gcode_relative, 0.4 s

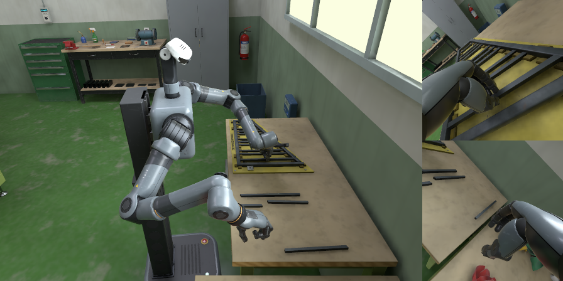R 300 -518 176, 5 1 -100, 98 18 5, 41, tips 17 18 124, 26 76 125, 6 76 125, -13 41 66. L 526 119 35, 4 6 -100, -10 -99 -6, 6, tips 16 -36 123, 24 -58 125, 6 -58 124, -14 -43 56. Base. Camera 134 -1130 909, 6 86 -51, 100 -9 -4

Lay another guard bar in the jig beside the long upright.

T1 G91 G1 X0.0 Y0.0 Z0.0 A0.0 B0.0 C0.0 S41.5
T2 G91 G1 X-0.1 Y0.1 Z-5.9 A0.0 B0.0 C0.0 S0.0
